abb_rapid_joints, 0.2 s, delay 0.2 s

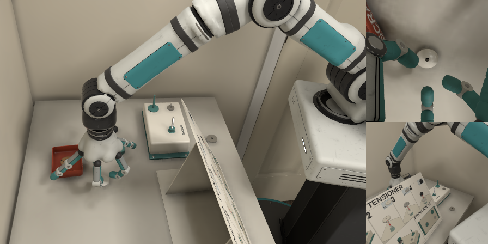R joints -17 52 80 0 48 -114, 663 184 820, 0 0 -100, -65 76 0, 42, tips 0 -30 132, 113 -37 129, 17 23 133, -17 24 133, -113 -37 129. Torso joints 660. Base. Camera 485 765 1550, -1 -75 -66, -99 -9 12
MoveAbsJ [-16.9,51.9,80.0,0.1,48.1,-113.8], vmax, fine, tool0;
g_MoveTo 42.2;
Set_thumb [0.0,-29.7,132.3];
Set_index [113.0,-36.6,128.9];
Set_middle [16.8,23.3,132.6];
Set_ring [-16.6,23.6,132.7];
Set_little [-112.9,-36.8,129.1];
Set_torso [659.9];
Set_base [0.0,0.0,0.0];

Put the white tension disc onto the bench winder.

MoveAbsJ [-16.8,55.8,79.1,0.1,45.1,-113.9], vmax, fine, tool0;
g_MoveTo 42.6;
Set_thumb [0.0,-29.4,132.6];
Set_index [113.5,-36.5,128.4];
Set_middle [16.7,23.7,132.8];
Set_ring [-16.9,23.8,132.9];
Set_little [-112.4,-36.9,129.5];
